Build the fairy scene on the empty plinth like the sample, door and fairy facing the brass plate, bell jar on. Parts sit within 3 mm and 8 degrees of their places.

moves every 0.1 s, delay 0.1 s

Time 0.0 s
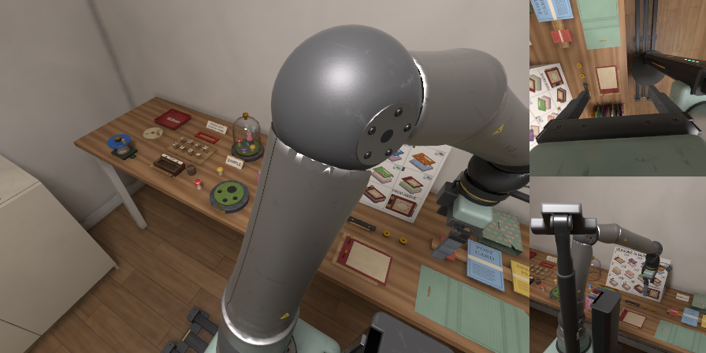C546 R594618321500600500449500414110e515525291 E441545

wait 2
R500500501
B500500499
R499500501 B501500498
R499500501500499500500 B501500497
R499500502 B501500496
R500500502500499500500 B501500496
R499500502 B501500496
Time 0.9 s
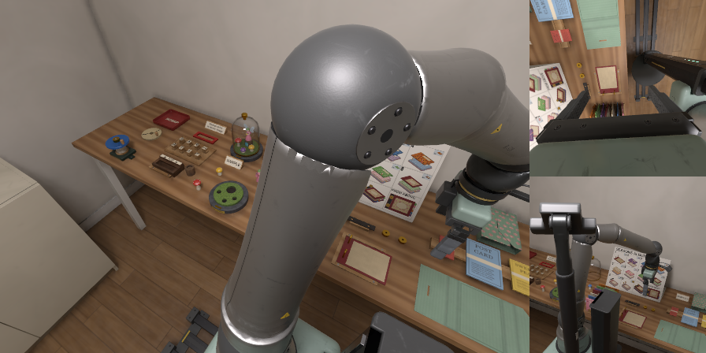C546 R593618322500600500450500414110e515525291 E441545

R499500503500499500500 B501500495
R499500503 B501500494
R499500503500498500500 B501500494
R499500503 B501500493
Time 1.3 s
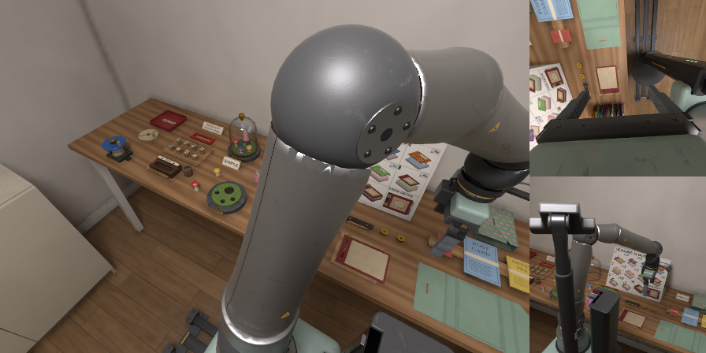C546 R593618323500600500451500413110e515525291 E441545

R499500504500499500500 B502500492
R498500505500498500500 B502500492
R498500505500498500500 B502500492
R499500504500498500500 B502500491
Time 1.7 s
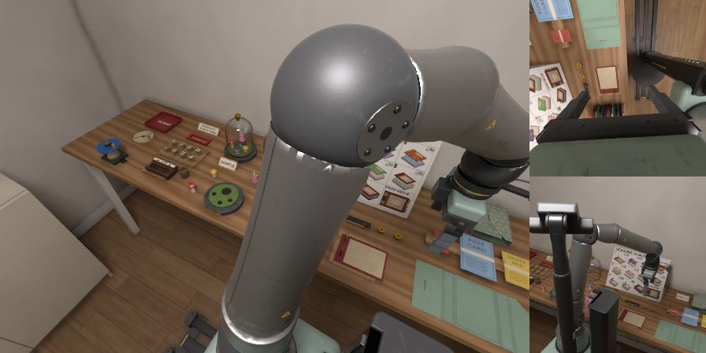C546 R592618325500600500453500412110e515525291 E441545

R499500505500498500500 B502500490
R498500505500498500500 B503500489
R498500505500498500500 B503501489
R497500506500498500500 B503501489
